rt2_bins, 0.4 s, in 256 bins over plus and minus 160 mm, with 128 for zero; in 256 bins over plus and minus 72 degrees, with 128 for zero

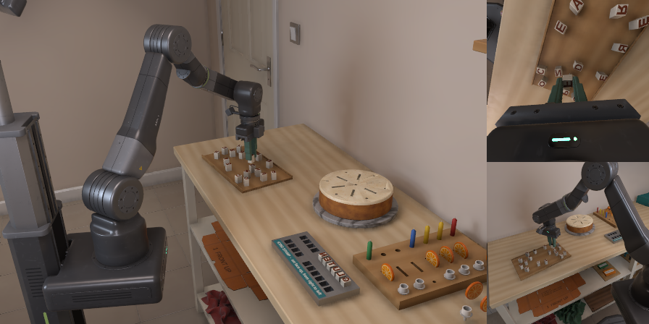R 455 409 89, 0 0 -100, 62 79 0, 19. Base. Camera 340 -1179 802, 5 91 -42, 100 -7 -4

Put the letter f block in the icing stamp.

0 150 43 132 128 128 114 227 128 128 128
